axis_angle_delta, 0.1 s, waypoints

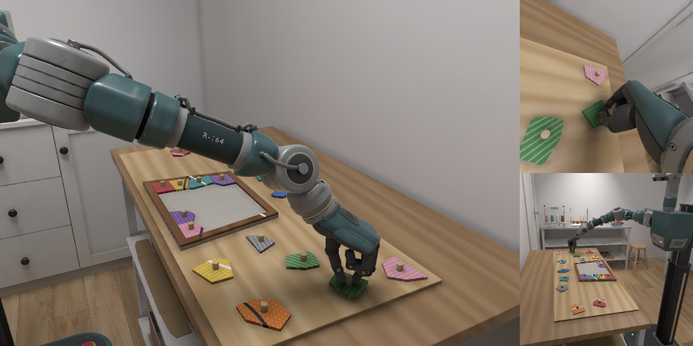R 557 -605 38, 0 0 -100, 87 -50 0, 1, tips 15 35 125, 16 58 126, 7 44 70, -10 40 62, -21 39 56. Base. Camera 169 -1063 460, 41 83 -38, 90 -44 -1

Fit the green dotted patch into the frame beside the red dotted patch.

position: 0.5 0.9 2.6; rotation: 0.68 -0.58 0.44 0.1; gripper: 0.0; thumb: 0.0 0.5 -0.1; index: 0.0 -0.5 -0.1; middle: 0.0 0.0 0.0; ring: 0.0 0.0 0.0; little: 0.1 0.0 0.0
base: 0.0 0.0 0.0
